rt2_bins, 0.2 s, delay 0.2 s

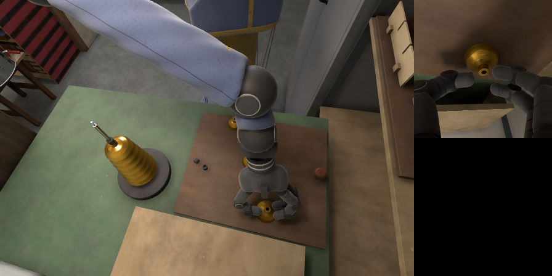R 937 -3 984, 44 12 -89, 5 99 16, 26, tips 0 -25 159, 15 23 160, -15 23 160. Base. Camera 1039 -103 1624, -47 -7 -88, 5 99 -10

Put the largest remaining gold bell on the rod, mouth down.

0 128 128 128 128 128 128 222 128 132 128 128 125 128 128 125 128 128 128 128
